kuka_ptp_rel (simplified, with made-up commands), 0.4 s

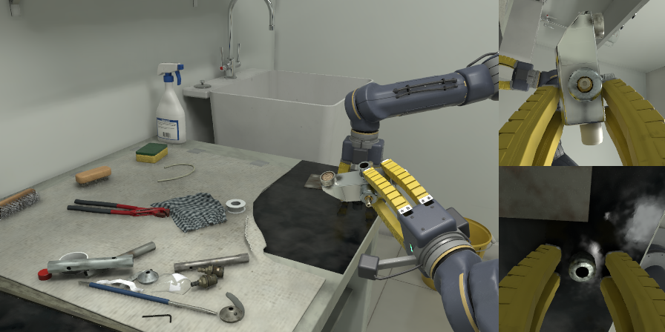R joints 31 51 -52 100 86 -100 -24, 492 -378 7, 0 0 -100, -100 -5 0, 42. L joints -2 33 -51 123 65 13 61, 395 -2 213, 64 -74 21, 20 42 89, 38. Camera 311 674 493, 39 -85 -36, -91 -42 1

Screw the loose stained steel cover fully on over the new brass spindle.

R: PTP_REL {A1 -0.08, A2 -0.27, A3 -0.05, A4 -0.47, A5 -0.25, A6 0.25, A7 -0.32}
R: GRIP(1.9)
L: GRIP(28.0)
